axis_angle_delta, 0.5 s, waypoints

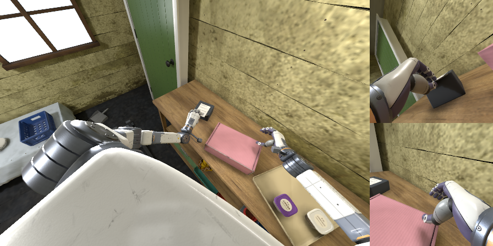R 630 -107 149, 27 56 -79, 92 9 38, 59, tips 15 9 124, 21 83 125, 4 84 125, -12 84 122, -28 86 109. L 622 277 81, 88 10 -46, -46 -5 -89, 1, tips 15 -37 125, 21 -52 125, 4 -52 126, -13 -51 122, -28 -55 109. Base. Head 36 54. Camera 109 42 753, 47 34 -81, 58 -81 0

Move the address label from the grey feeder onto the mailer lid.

right position: 0.0 0.0 0.0; thumb: 0.0 0.0 0.0; index: 0.0 0.0 0.0; middle: 0.0 0.0 0.0; little: 0.0 0.0 0.0
left position: -0.6 0.0 0.3; gripper: 0.0; thumb: 0.1 -1.1 -0.4; index: -0.1 0.6 -0.2; middle: 0.0 0.3 -0.2; ring: 0.1 0.6 -0.1; little: 0.0 0.7 0.0
base: 0.0 0.0 0.0
